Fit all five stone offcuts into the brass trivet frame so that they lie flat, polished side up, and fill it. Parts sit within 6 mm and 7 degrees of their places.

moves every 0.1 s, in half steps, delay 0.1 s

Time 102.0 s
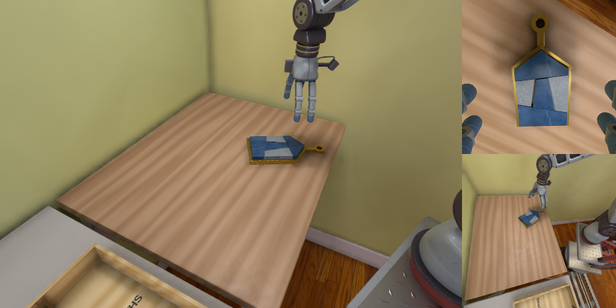C537 R553594440500600500504500400126t518430647i518573647m482571647r482429647e590483368

Ri500498500
hold
Ri500499500
done
